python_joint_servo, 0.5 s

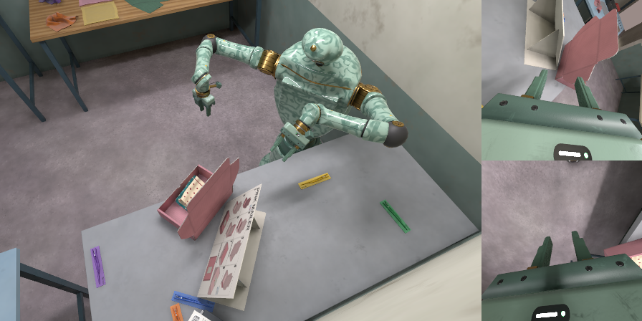R joints 146 85 -128 117 -123 117 -173, 396 -430 983, 0 -1 -100, 25 97 -1, 39. L joints 124 30 -98 125 77 -83 145, 526 25 1099, 76 -29 -58, 2 -88 47, 54. Torso joints 264. Base. Camera 1170 205 2039, -48 -26 -84, -50 87 1
right.servo_j([2.553, 1.485, -2.240, 2.046, -2.155, 2.038, -3.026])
right.gripper.move(0.039)
left.servo_j([2.170, 0.521, -1.718, 2.180, 1.352, -1.451, 2.536])
left.gripper.move(0.054)
torso.move(0.264)
base.move(0.000, 0.000, 0.000)

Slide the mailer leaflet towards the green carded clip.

right.servo_j([2.553, 1.484, -2.240, 2.046, -2.153, 2.037, -3.025])
left.servo_j([2.165, 0.332, -1.762, 1.987, 1.378, -1.588, 2.770])
